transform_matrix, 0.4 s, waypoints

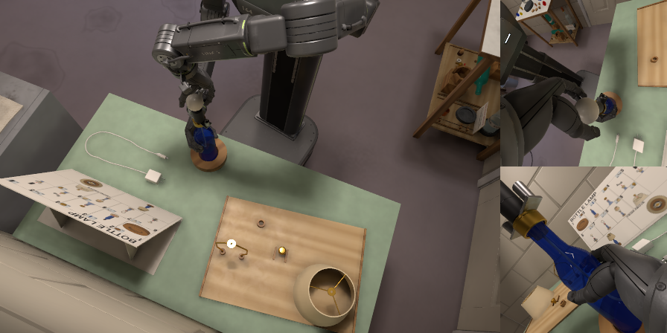R 435 -2 133, 24 97 -3, 97 -24 1, 46, tips 13 8 105, 18 66 105, 4 66 105, -10 68 102, -22 72 91. L 433 -21 337, 37 -16 -91, 81 -42 40, 56, tips 12 -5 104, 20 -73 106, 6 -73 105, -8 -34 54, -18 -32 49. Base. Camera 789 371 1126, -33 -20 -92, -56 83 2
right matrix: 0.002 0.972 0.237 0.435 0.033 -0.237 0.971 -0.002 0.999 0.006 -0.032 0.133; gripper: 0.046; thumb: 0.013 0.008 0.105; index: 0.018 0.066 0.105; middle: 0.004 0.066 0.105; ring: -0.010 0.068 0.102; little: -0.022 0.072 0.091
left matrix: 0.450 0.813 0.369 0.433 0.893 -0.419 -0.164 -0.021 0.021 0.404 -0.915 0.337; gripper: 0.056; thumb: 0.012 -0.005 0.104; index: 0.020 -0.073 0.106; middle: 0.006 -0.073 0.105; ring: -0.008 -0.034 0.054; little: -0.018 -0.032 0.049
base: 0.000 0.000 0.000

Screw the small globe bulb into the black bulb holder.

right matrix: 0.003 0.972 0.236 0.435 0.031 -0.236 0.971 -0.002 1.000 0.004 -0.031 0.132; gripper: 0.031; thumb: 0.011 0.037 0.101; index: 0.017 0.050 0.103; middle: 0.004 0.056 0.103; ring: -0.010 0.060 0.101; little: -0.023 0.070 0.092
left matrix: -0.562 0.755 0.338 0.433 0.827 0.496 0.265 -0.021 0.033 0.428 -0.903 0.336; thumb: 0.012 -0.005 0.105; index: 0.020 -0.073 0.105; middle: 0.006 -0.074 0.105; ring: -0.008 -0.034 0.055; little: -0.017 -0.033 0.049
